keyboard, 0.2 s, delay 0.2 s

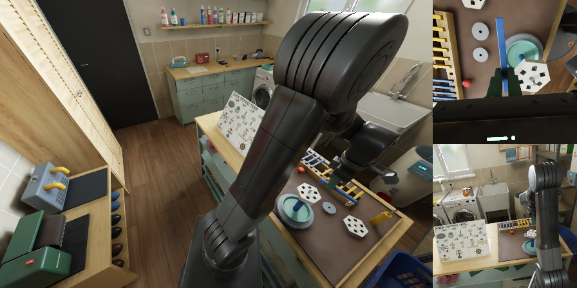R 428 491 309, 0 100 1, -77 0 -63, 9. Base. Camera 712, 0 68 74, 100 0 0

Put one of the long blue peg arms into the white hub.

> a12 f4 s16 e2 x9
